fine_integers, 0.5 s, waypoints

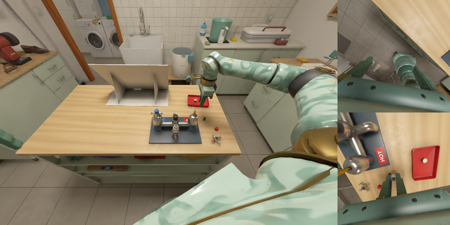R 449 -395 121, 1 0 -100, 88 -47 1, 13. L 413 303 281, 0 0 -100, 0 -100 0, 110. Base. Head -27 48. Camera 131 -36 538, 59 -30 -75, -45 -89 0
44904,-39509,12063,26884,16163,123,1291,41336,30288,28071,-31415,-9,32,11000,0,0,0,-4700,8419

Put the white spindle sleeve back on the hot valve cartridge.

39175,-30908,18417,26943,16215,16,8,41317,30287,28083,-31417,-8,16,11000,-1,14,-2,-4696,8419
